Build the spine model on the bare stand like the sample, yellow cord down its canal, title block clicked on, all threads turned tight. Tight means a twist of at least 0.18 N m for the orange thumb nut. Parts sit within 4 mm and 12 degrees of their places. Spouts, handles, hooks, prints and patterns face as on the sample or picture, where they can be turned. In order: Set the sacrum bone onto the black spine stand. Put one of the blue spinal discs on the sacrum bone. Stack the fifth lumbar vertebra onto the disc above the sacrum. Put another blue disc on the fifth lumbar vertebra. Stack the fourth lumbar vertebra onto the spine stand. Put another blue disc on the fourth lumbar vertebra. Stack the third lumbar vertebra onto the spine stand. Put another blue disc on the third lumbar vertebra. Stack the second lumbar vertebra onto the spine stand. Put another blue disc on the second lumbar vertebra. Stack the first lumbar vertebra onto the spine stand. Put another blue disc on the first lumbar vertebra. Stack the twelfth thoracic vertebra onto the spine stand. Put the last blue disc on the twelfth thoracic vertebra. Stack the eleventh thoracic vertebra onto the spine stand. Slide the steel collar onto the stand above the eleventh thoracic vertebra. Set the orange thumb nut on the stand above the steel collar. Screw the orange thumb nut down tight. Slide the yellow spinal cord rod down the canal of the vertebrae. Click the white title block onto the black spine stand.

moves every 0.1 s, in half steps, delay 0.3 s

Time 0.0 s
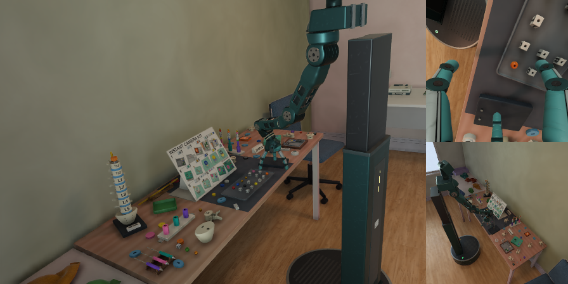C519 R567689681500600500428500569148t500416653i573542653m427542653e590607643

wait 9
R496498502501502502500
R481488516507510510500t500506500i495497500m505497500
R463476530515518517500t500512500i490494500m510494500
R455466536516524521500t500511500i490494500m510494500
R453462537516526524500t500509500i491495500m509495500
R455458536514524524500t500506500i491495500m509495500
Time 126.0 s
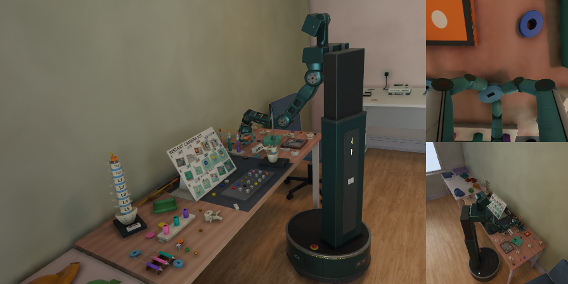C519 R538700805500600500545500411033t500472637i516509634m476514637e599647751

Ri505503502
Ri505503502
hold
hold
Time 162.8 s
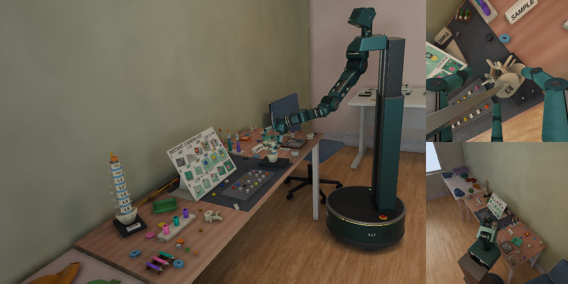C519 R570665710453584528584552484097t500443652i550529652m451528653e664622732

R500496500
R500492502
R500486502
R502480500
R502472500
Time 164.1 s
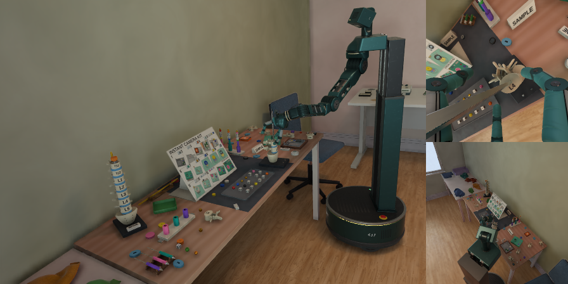C519 R571657710453584528584552484098t500443652i550529652m451529653e664622732

R564486427488522517500t500512497i490494498m510494498
R554492446480522514500t500511492i490494493m510494492
R537494474473522511500t500511488i490494489m510494488
R524498499467520506500t500510489i492495491m508496491
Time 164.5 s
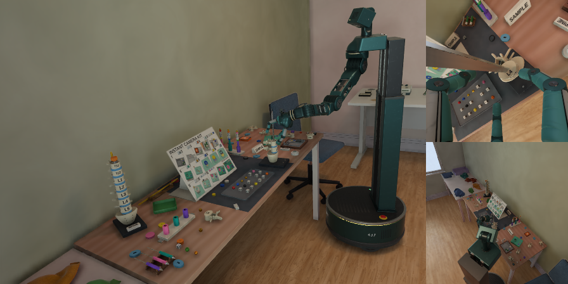C519 R577654702450582530579557476084t500451652i544526652m456525653e667620726

R517500508465518504500t500510497i491495497m508495498
R517500510465516504500t500497503i499500498m500500498
R517500508467516504500t500497500i498499495m502499495
R517500508467516504500t500498496m500500494
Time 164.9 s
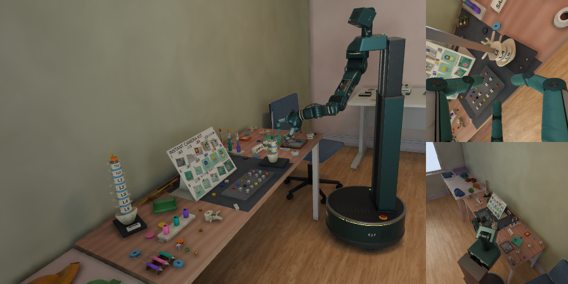C519 R586652694447582523569557455054t500466641i531518642m469518642e672621722

R515500508466518502500t500502494
R515500508466518502500t500505498i496497498m505497498
R515500508465518504500t500511496i486492492m514492492
R517502508465516504500t500501500i500500499m501500499
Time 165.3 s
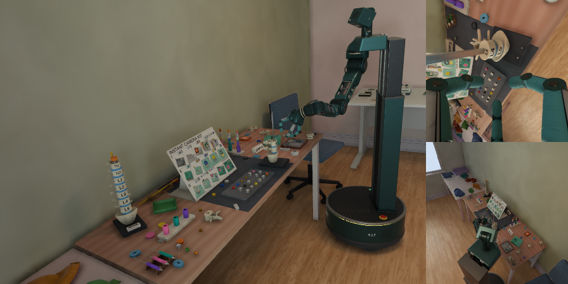C519 R589652696446584508560545434048t500466640i527516638m473516638e674628726

R517500508465516504500t500497500i505503502m495503502
R517500508465516504500t500494501
R517500508465518504500
R517500508467518504500
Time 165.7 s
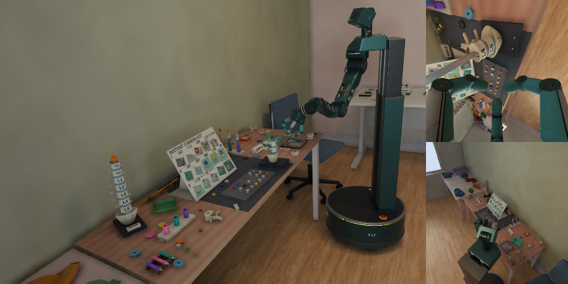C519 R592652697444583494550528418030t500474636i519511633m481511632e676633730

R517500506465516504500
R517502506465516504500
R517502508466516502500
R517500508465516504500
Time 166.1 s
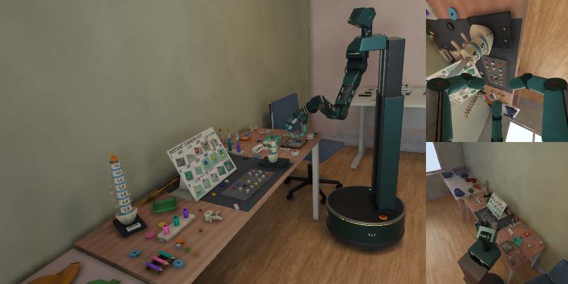C519 R596652698440578481539507408046t500468637i527516637m473516637e679639735

R517502506465516504500
R517502506467516504500
R517502506466518502500
R517500508465518504500
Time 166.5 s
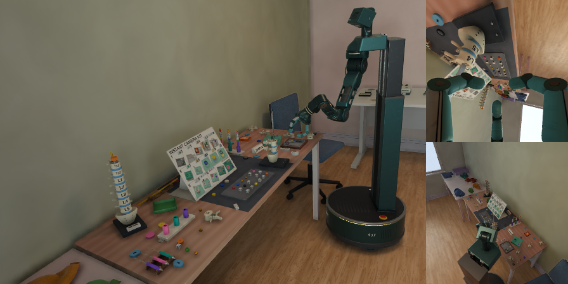C519 R599652699435569469528484405047t500468637i527516637m473516637e682644739

R515502508465516504500
R517502506465516504500
R517502506465516504500
R517500506465516504500
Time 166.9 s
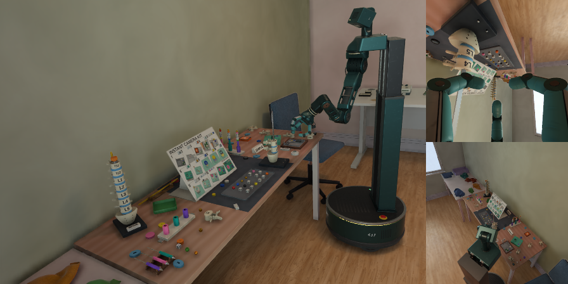C519 R603652700428559462517462409047t500468637i527516637m473516637e686649744

R517502506465516504500
R517502506465516504500
R518502504465516504500
R518500504465516504500
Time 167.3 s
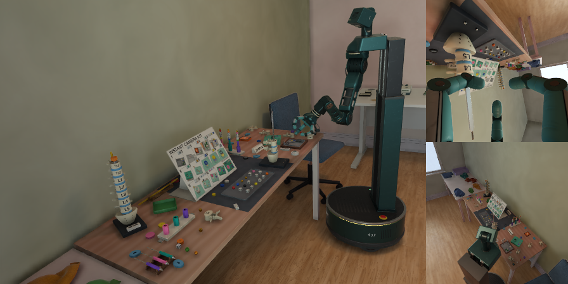C519 R606652701422546458508441420047t500468637i527516637m473516637e692653749

R518502504465518504500
R517502506465516504500
R517502506467516504500
R517502506465516504500
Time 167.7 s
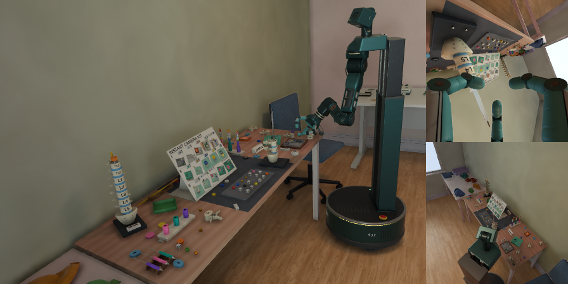C519 R610652702416533458502423437047t500468637i527516637m473516637e697657754

R516500504465518504500
R518502504465516504500
R516502504467516504500
R510502503480510502500
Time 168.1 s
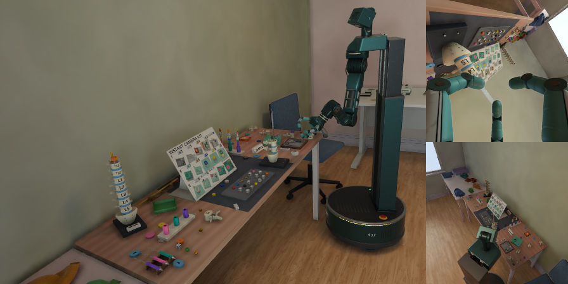C519 R613652704410520462498410457047t500468637i527516637m473516637e703659759

hold
hold
R500500502
hold
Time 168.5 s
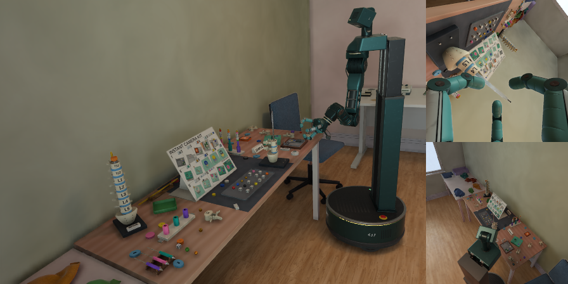C519 R616652704406510468497403478047t500468637i527516637m473516637e708661762

B500500497
B500500492
B500500486
B500500480
B500500474
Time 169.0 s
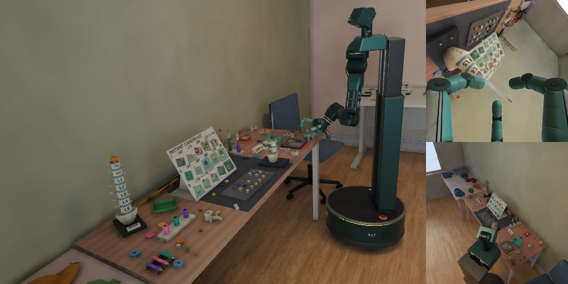C519 R616652705406510468497403478047t500468637i527516637m473516637e708661762

B500500468
B500500462
B500500457
R500500502 B500500452
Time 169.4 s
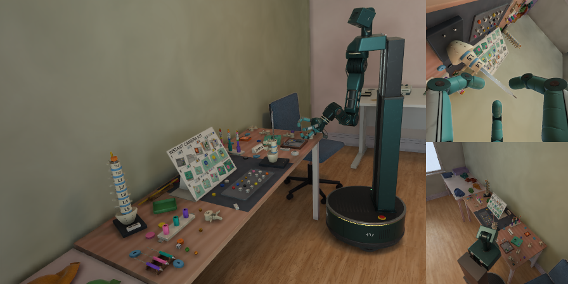C519 R613652711404511473495403478047t500468637i527516637m473516637e707661764

B500500447
B500500442
B500500438
B500500434
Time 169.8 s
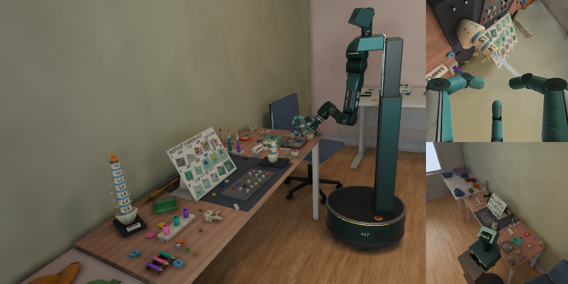C519 R606652727402511485493403479047t500468637i527516637m473516637e707661768

B500500430
R500500502 B500500427
B500500423
B500500420
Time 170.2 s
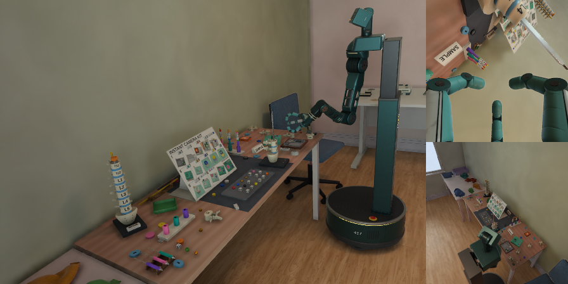C519 R600652752401510503489403480047t500468637i527516637m473516637e706661774

B500500417
B500500414
B500500413
B500500411
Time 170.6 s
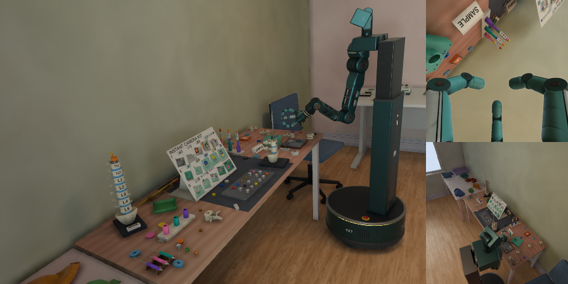C519 R599652783404511524485403483047t500468637i527516637m473516637e708661782

B500500410
B500500410
B500500410
B500500410
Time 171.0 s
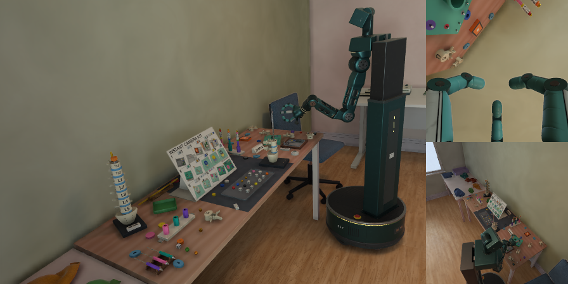C519 R606652818412511547481403487047t500468637i527516637m473516637e711661790

B500500409
B500500410
B500500412
B500500414
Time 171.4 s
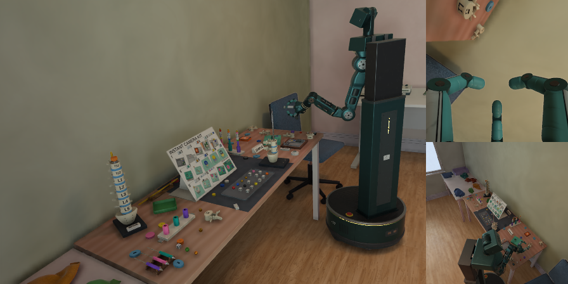C519 R622652851428511568479403493047t500468637i527516637m473516637e716661797

B500500416
B500500419
B500500421
B500500424
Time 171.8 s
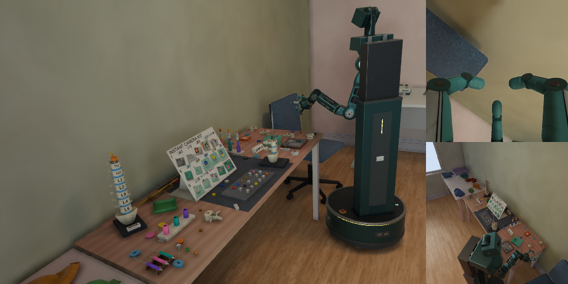C519 R646652879447511584478403498047t500468637i527516637m473516637e723661802

B500500428
B500500432
B500500435
B500500440
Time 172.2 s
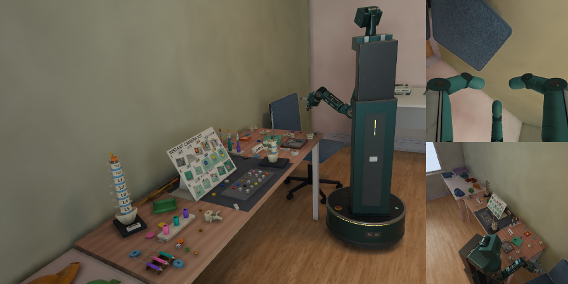C519 R672652898468511594478403503047t500468637i527516637m473516637e730661806

B500500445
R498500500 B500500450
B500500455
B500500460
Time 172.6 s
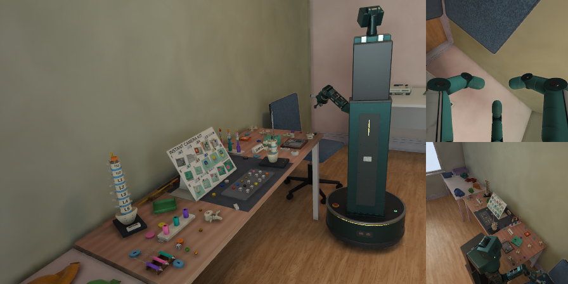C519 R697652908486511598479403507047t500468637i527516637m473516637e736661807

B500500466
B500500471
B500500477
B500500483
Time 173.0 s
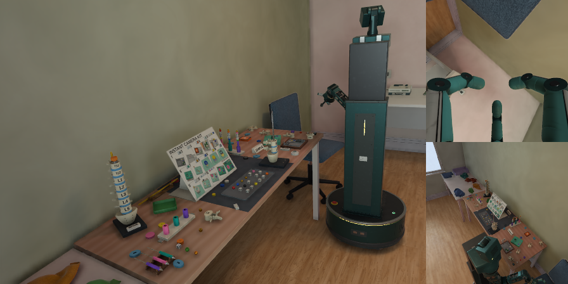C519 R715652913499511599480403510047t500468637i527516637m473516637e741661807

R498500501 B500500489
hold
B497500499
B490500500
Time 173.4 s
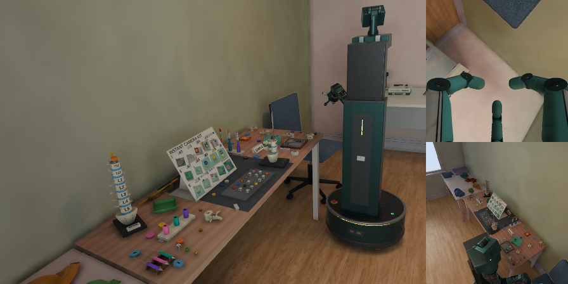C519 R725652914506511599481403512047t500468637i527516637m473516637e743661807

B481500501
B472500501
R496496495502500499500 B464500501
B456500500
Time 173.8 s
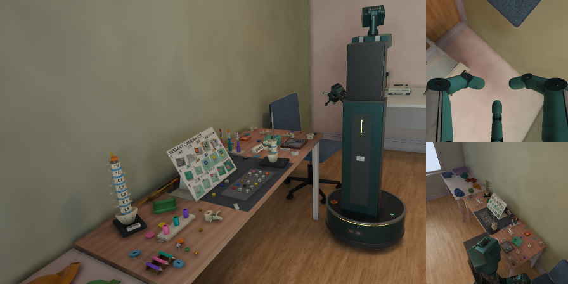C519 R726653914507511599481403512047t500468637i527516637m473516637e743661806

B450500500
B444500501
B438500501
B433500501
